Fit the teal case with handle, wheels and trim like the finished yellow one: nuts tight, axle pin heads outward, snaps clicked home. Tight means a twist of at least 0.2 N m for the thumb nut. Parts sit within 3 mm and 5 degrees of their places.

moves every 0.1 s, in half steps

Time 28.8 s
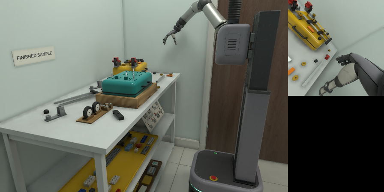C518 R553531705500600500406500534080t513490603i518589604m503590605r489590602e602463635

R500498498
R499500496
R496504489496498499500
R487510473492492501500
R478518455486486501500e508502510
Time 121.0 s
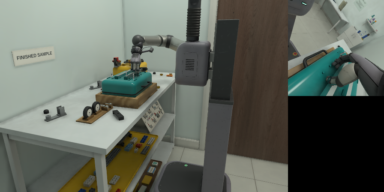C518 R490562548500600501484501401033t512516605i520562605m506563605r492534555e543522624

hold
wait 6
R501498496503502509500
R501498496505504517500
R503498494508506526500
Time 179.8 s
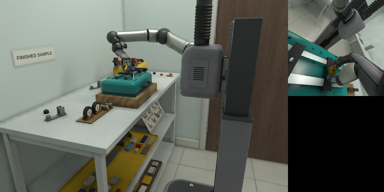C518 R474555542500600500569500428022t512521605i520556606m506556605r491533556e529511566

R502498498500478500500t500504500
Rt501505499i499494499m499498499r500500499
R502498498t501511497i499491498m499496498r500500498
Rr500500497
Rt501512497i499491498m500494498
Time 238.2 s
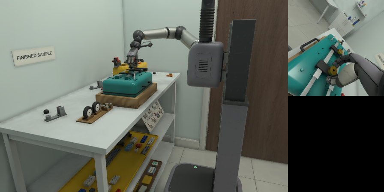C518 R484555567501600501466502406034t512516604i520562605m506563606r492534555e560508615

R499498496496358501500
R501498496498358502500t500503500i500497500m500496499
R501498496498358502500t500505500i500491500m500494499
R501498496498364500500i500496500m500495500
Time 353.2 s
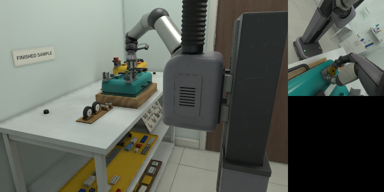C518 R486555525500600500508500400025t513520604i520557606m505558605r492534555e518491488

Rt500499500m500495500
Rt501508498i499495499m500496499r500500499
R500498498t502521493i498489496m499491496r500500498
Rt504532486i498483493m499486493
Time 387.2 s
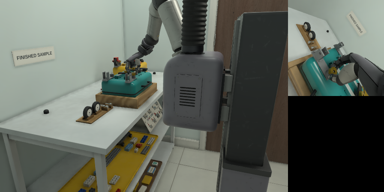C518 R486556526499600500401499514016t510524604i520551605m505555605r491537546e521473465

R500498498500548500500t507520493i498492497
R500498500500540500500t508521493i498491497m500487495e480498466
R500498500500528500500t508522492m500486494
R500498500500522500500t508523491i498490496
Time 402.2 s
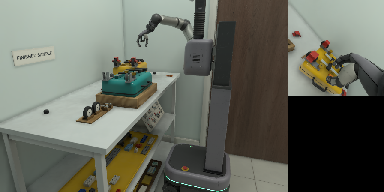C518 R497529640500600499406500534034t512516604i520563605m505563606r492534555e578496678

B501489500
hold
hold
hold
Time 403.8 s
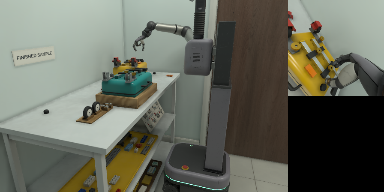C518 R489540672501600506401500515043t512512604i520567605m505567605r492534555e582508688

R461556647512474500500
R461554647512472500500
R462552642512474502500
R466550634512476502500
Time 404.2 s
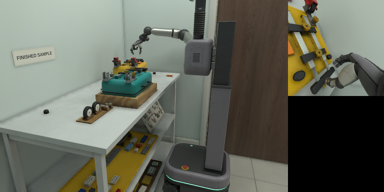C518 R481551700500599513400500498043t512512604i520567605m505567605r492534555e579514690

R472544611510480502500
R478538587510484502500
R482540566508488501500
R486546556506490501500
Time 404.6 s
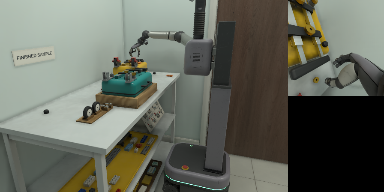C518 R478557714498599517401500490043t512512604i520567605m505567605r492534555e572518689

R486560556506490501500
R485570558506488501500
R487568550506490501500
R489556537504492501500
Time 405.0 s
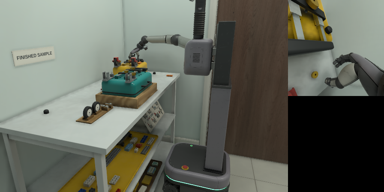C518 R475568724497598519401500484043t512512604i520567605m505567605r492534555e565523688

R494548523
R498548514
R499552506
R500552502
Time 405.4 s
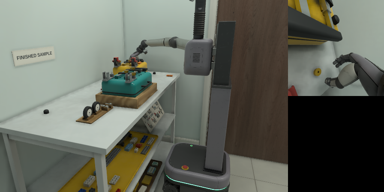C518 R474577727497598520402500482043t512512604i520567605m505567605r492534555e561528686

R500538500
hold
hold
R503498496
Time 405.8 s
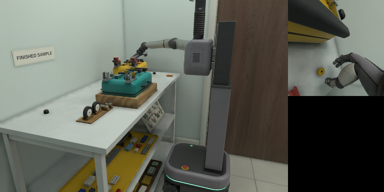C518 R474582727496598520402500482043t512512604i520567605m505567605r492534555e560530686

R503498496
hold
hold
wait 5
R501524496
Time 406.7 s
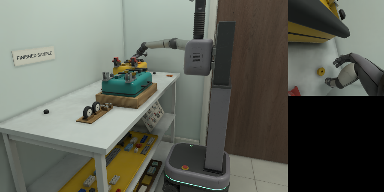C518 R474582727497598520402500482043t512512604i520567605m505567605r492534555e561530686

R501548494t500505500i500496500m500496500e502530502
R501566494t500506500i500495500m500495500
R501562496i500495500m500495500
R500542498t500504500i500495500m500495500
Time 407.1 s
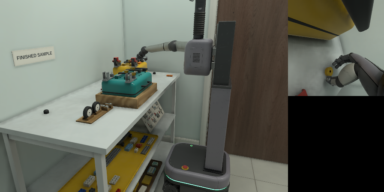C518 R474592727497598520402500482032t512517604i520561605m505562605r492534555e560535686

Rt500504500i500496500m500495500
Ri500496500m500495500
Rt500504500i500496500m500495500
Rt500504500i500496500m500495500
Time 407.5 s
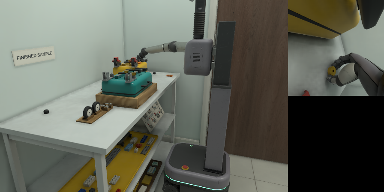C518 R474594727496598520402500482023t512521604i520556605m505556605r492534555e560537686

Rt500504500i500496500m500495500
Rt500499500m500495500
Rt501502500i500499500m500499500
Rt501508498i500498499m500498498r500500499
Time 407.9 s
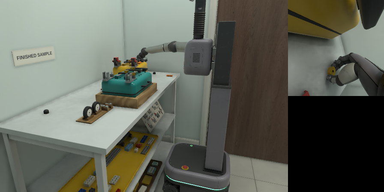C518 R474593727496598520402500482021t512520605i520555605m505553606r492534555e560537686

Rt501514497i499496499m500497498r500500497
Rt501514496i499494498m500495497
Ri499493498m500494498r500500498
Rr500500498
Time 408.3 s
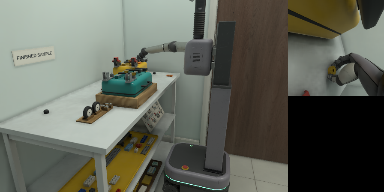C518 R474594727496598520402500482018t512523604i520555605m505553605r492534552e560537686

Rr500500498
Rr500500498
hold
Rr500500498
hold
R500496498
R502476498t502512497r500501499
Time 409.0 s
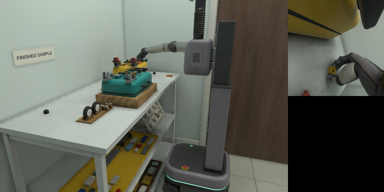C518 R474594727496598520402500482018t512523604i520555605m505553605r492534549e560537686

R500448498
R501414496
R501388496
R503374496r500501499
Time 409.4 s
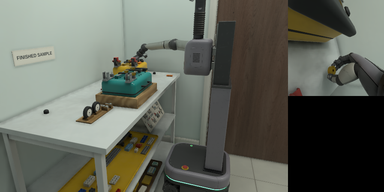C518 R474582727496598520402500482018t513523604i520555605m505552605r492535548e561531687

R503370496
R503368496
R501368496
R500370498
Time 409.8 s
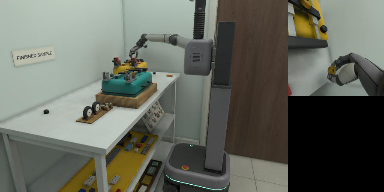C518 R474561727496598520402500482018t513523604i520555605m505552605r492536547e561522685

R501378496500498500500
R501396496
R503420496
R503450496
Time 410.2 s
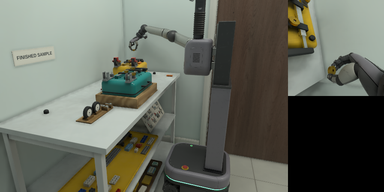C518 R474543727496598520402500481018t513523604i520555605m505552605r492536547e555515680

hold
hold
hold
hold
hold
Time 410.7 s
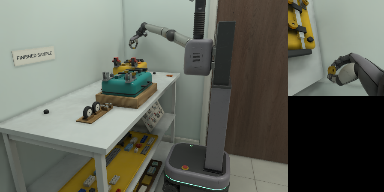C518 R474541727496598520402500481018t513523604i520555605m505552605r492536547e553514679

B500505500
B500514500
B500525500
R498494489502500500500 B500535500
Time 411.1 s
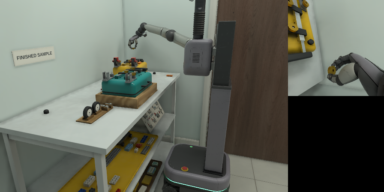C518 R473541722496598520402500481018t513523604i520555605m505552605r492536547e552514674

B500543500
B501551501
B501557501
B500562500
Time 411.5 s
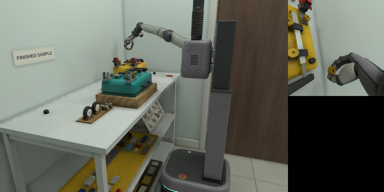C518 R465541701496598520402500481018t513523604i520555605m505552605r492536547e544514654

B500565500
B500567500
B501568501
B501567501
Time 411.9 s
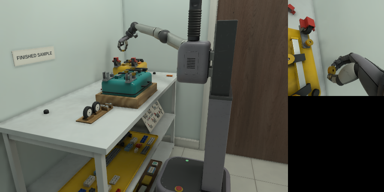C518 R455540673496598520402500481018t513523604i520555605m505552605r492536547e535514626

B500564500
B500560500
B500555500
B500548500
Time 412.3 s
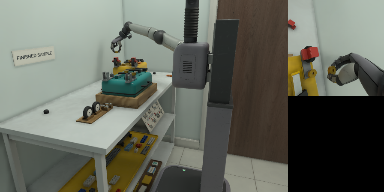C518 R446540648496598521402500481018t513523604i520555605m505552605r492536547e526514601

B500539500
B501530501
B501521501
B500512500
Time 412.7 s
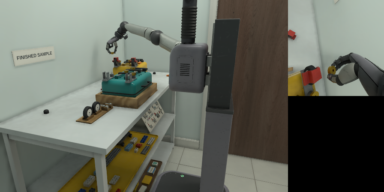C518 R440540635496598521402500481018t513523604i520555605m505552605r492536547e521514588

hold
hold
hold
hold
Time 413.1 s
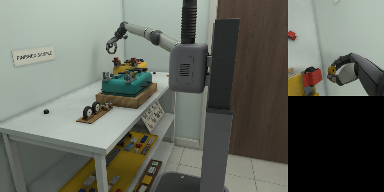C518 R441541634496598520402500481018t513523604i520555605m505552605r492536547e520514587

hold
hold
hold
R505500472500488500500
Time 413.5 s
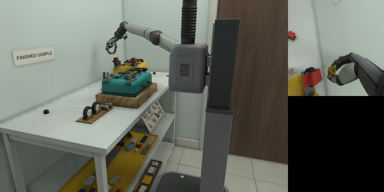C518 R441541634496598520402500481018t513523604i520555605m505552605r492536547e520514587

R508502443500476500500
R516506401500456500500
R522508368500440500500
R527510342500428500500
